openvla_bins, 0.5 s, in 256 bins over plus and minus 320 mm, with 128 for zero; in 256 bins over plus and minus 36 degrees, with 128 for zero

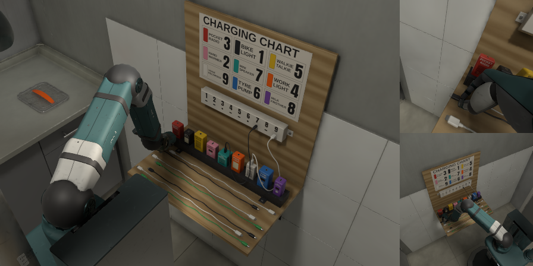R -150 65 1601, -26 53 81, 67 -50 54, 0, tips 15 38 124, 16 57 125, 6 43 70. Base. Camera 1989, 0 -74 -67

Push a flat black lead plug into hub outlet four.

116 123 136 129 119 122 0 128 128 128 128 128 128 128 128 129 128 128 128
